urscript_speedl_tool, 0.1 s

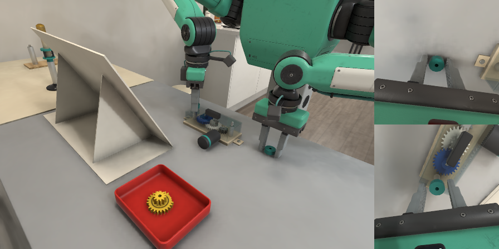R 33 291 619, 0 100 0, -12 0 -99, 40. L 224 337 458, 0 100 1, -73 -1 69, 34. Base. Camera 354, 1 51 86, 100 -3 0

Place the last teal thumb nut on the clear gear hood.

speedl(in_tool([0.000, 0.000, 0.000, 0.00, 0.00, 0.00]), a=5) # right
rq_move(163) # right
speedl(in_tool([0.000, 0.000, 0.000, 0.00, 0.00, 0.00]), a=5) # left
rq_move(255) # left
set_base([0.000, 0.000, 0.00])
